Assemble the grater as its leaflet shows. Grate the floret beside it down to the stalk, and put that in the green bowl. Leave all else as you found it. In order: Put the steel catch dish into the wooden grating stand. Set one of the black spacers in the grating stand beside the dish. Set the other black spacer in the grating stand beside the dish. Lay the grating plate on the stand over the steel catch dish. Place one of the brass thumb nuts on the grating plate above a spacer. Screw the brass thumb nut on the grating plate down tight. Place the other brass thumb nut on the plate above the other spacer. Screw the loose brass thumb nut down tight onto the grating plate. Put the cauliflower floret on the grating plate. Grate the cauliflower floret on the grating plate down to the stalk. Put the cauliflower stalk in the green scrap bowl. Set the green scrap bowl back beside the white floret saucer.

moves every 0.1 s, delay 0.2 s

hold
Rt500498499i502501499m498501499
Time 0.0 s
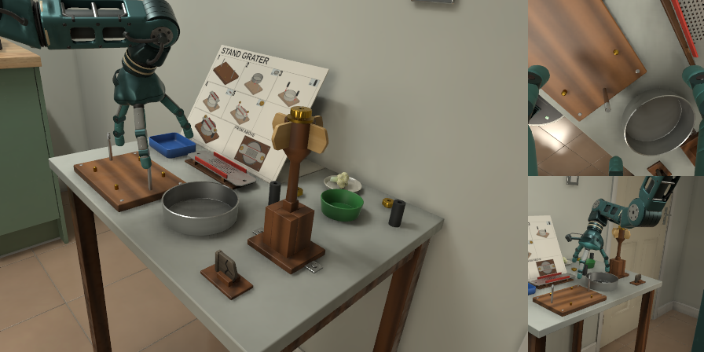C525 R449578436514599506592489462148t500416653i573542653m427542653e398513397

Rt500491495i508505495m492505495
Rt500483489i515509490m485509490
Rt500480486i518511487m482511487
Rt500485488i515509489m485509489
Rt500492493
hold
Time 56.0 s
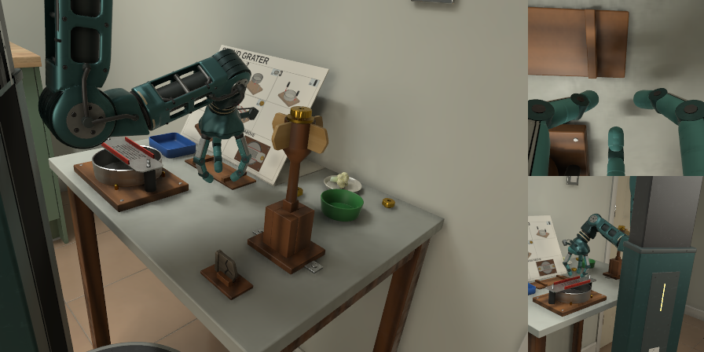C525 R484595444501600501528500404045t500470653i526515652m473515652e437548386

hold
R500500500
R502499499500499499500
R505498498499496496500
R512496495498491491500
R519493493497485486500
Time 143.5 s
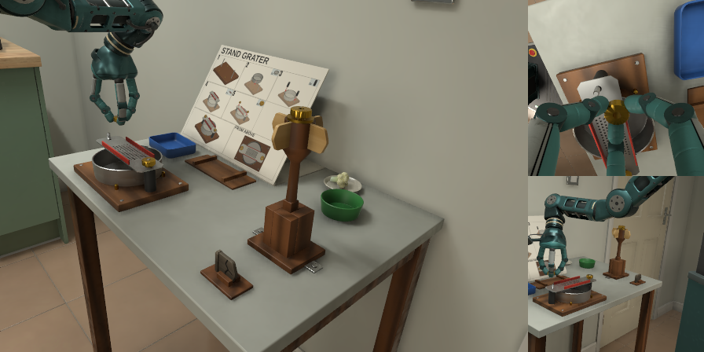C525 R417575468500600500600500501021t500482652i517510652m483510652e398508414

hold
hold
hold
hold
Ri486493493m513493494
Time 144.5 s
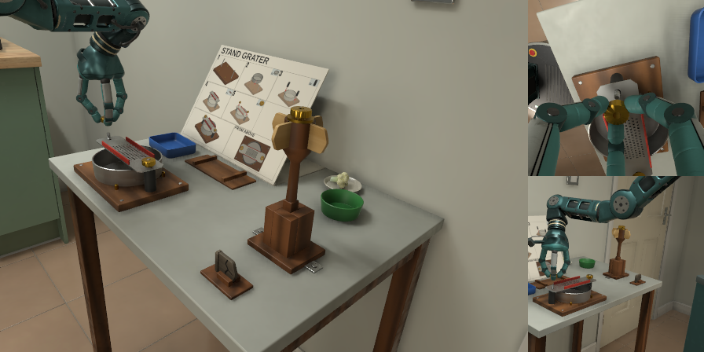C525 R414576467500600500600500501021t500482652i517510652m483510652e396508413

R499510500
R499512501500501500500
R500512501
R501510500
R500509499
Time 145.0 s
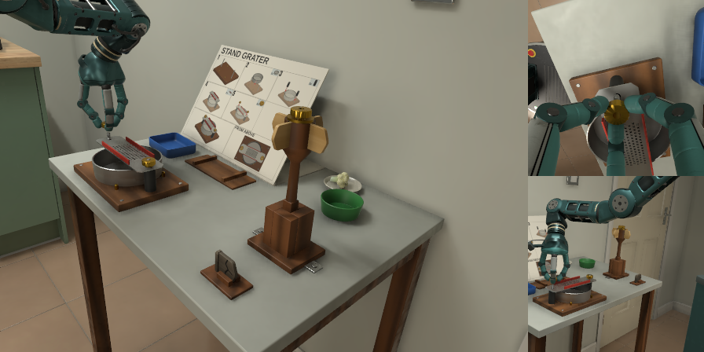C525 R414579467500600500600500500021t500482652i517510652m483510652e396507414

R500508500
R500505500
R501503500
hold
Ri486494493
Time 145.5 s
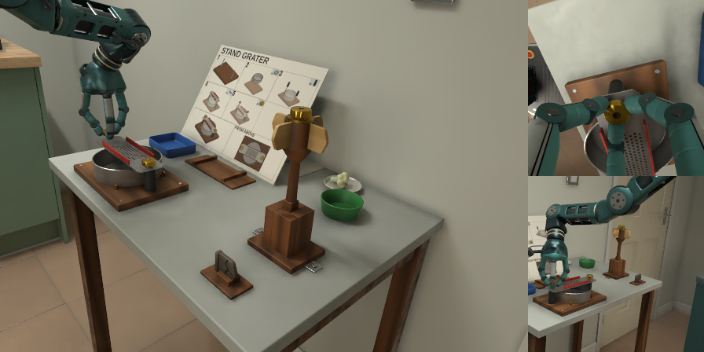C525 R414584467500600500600500500021t500482652i517510652m483510652e397505415

Rt500510495i487494493
Ri487494493
R501500500500502500500i487494493
R501500501500512500500i487494493
R501499501500525500500i487494493
R501499500500538499500i488494494
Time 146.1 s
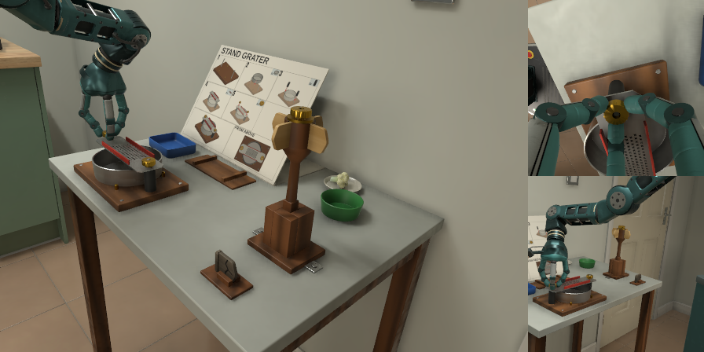C525 R414584467500600500600500499021t500482652i516509652m483510652e397505415

R501500500500547499500
R501500500500552500500
R501499500501553500500
R501500500501552500500
R502500500501552499500
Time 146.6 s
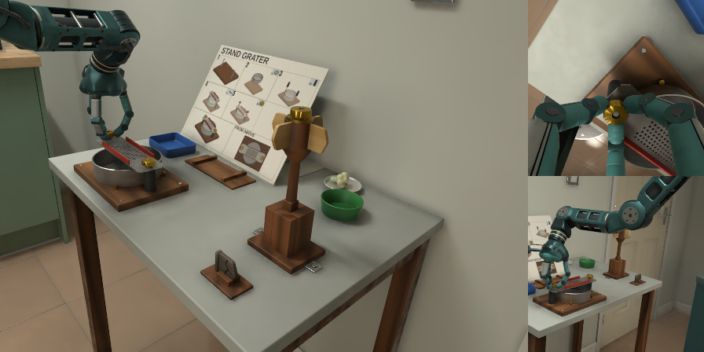C525 R414585467500600499579499438021t500481652i516509651m483510652e391516404

R502500500500553499500
R502500500500550499500
R502499500501539499500
R501499500501527499500
R502500500500514500500
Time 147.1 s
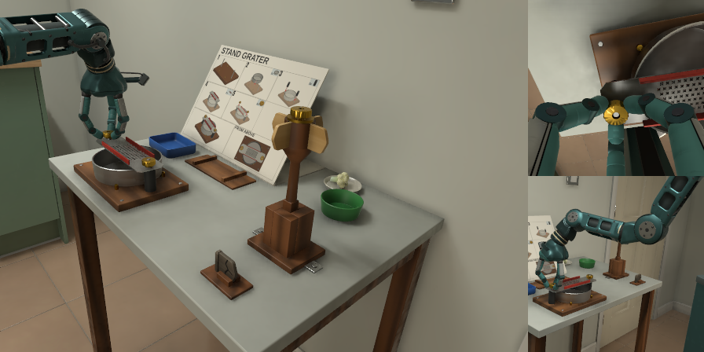C525 R415585467499600499499499400021t500482652i516509651m483510652e381523394

R502499500500505500500
hold
R501500500500500499500
Ri488494494m513491493
Ri488494494m513491492
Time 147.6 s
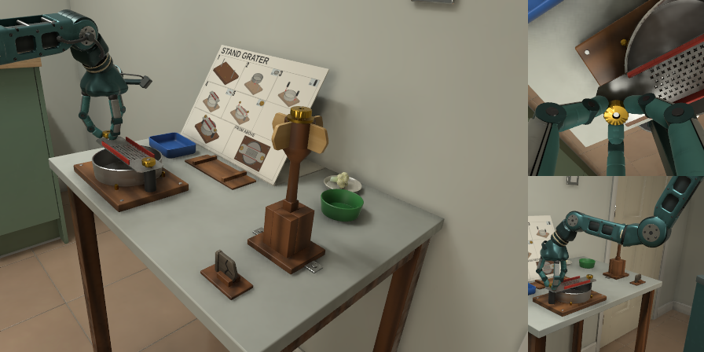C525 R415584467499600500474500403021t500482652i516509652m483510652e379524392

Rt500508497i491496496m510493495
Rt500503499i497499499m504498499
Rt500499500i501500500m500500501
Rt500499500m499501500
R501500500t500498500i501501500
Rt500497500i502501500m499501499
Rt500496500i504502500m497502499
hold
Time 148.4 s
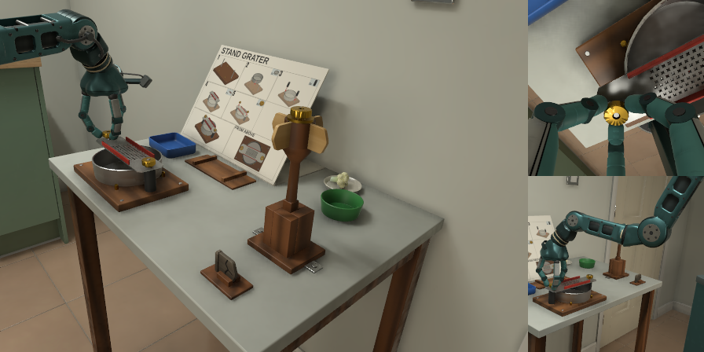C525 R415584468500600501474501404025t500480652i517510652m480511653e379524392

Ri502501500
Rt500498500i501501500
R500500500499498500500i501501500
R500500500494487501500
R499500500489473502500t500499500
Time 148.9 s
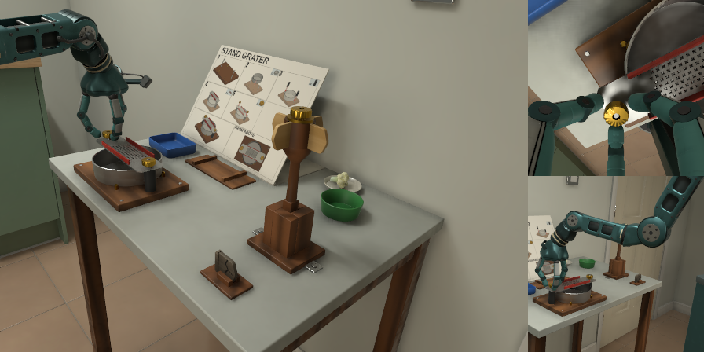C525 R415584467500600500475500403034t500475652i521512652m477513652e379524393

R500500500491458501500
R500500500496449500500
R500500500500444500500
R499499499501443500500
R500499500500443500500
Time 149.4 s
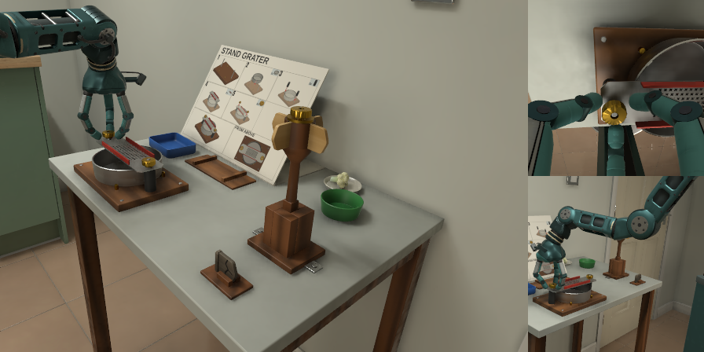C525 R415585467504599490536489407035t500474652i522513652m477513652e384520400

R500499500500443500500
R501499501500443501500
R500500500500443501500
R500499500500443500500
R500500499500444500500
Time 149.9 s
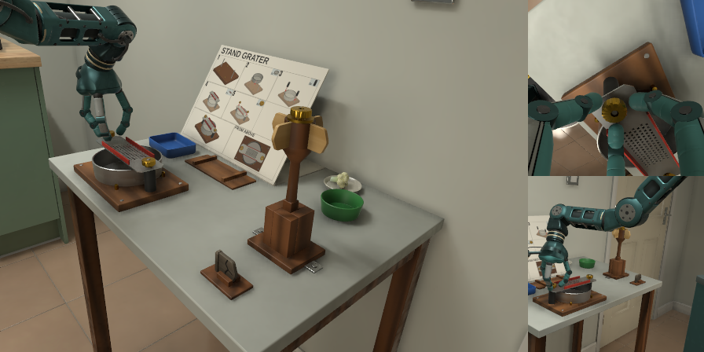C525 R415584467510599498598489481035t500474652i522513652m477513652e391513409

R500499500500444500500
R500499500500443500500
R500499501500443500500
R500500500499443500500
R499500500499443500500
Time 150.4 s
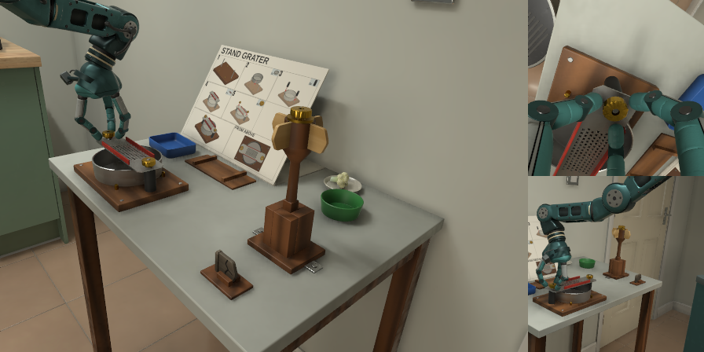C525 R415584467507599508569489571035t500474652i522513652m477513652e394503420

R500499500500443500500
R500499500500444500500
R500500500500443500500
R499500500500443500500
R500500500500443499500
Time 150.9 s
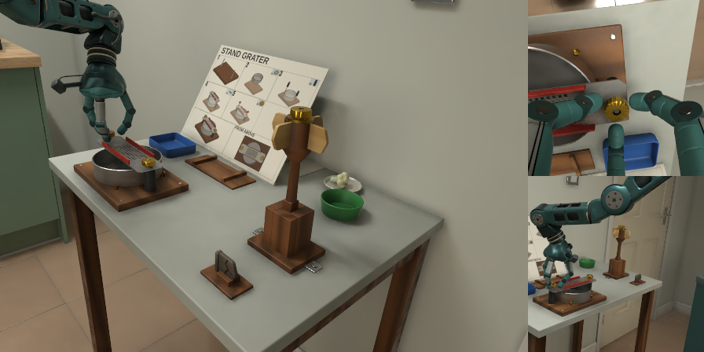C525 R415584467497599510477489597035t500474652i522513652m477513652e388504421

R500500500500444499500
R500500499500445500500
R500500499500456500500
R500500499500470500500
R500500500500485500500
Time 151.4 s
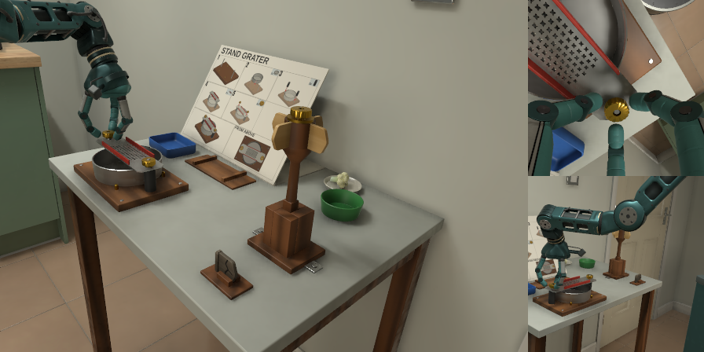C525 R415584467490599503407489535035t500474652i522513652m477513652e381514412

Rt500502500i499499500m502499500
Rt500505500i497498500m503498500
hold
Rt500505500i497498500m503498500
Rt500505500i497498500m503498500
